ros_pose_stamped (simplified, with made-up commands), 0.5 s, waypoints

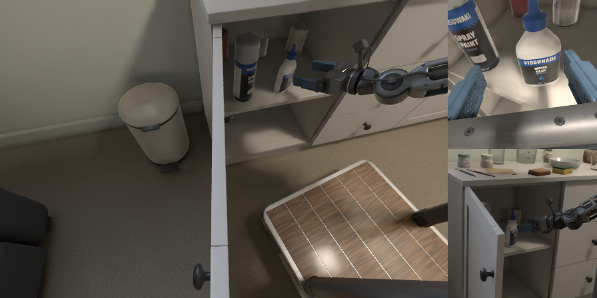R 615 43 129, 89 33 -33, 35 -94 0, 94. Camera 241 504 554, 47 -22 -85, -43 -90 -1
pose: {position: {x: 0.6151, y: 0.0433, z: 0.1292}, orientation: {x: -0.803, y: -0.143, z: -0.569, w: 0.101}}
gripper: {position: 0.0940}

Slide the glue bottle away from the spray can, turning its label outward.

pose: {position: {x: 0.6241, y: 0.0152, z: 0.1338}, orientation: {x: -0.805, y: -0.152, z: -0.563, w: 0.107}}
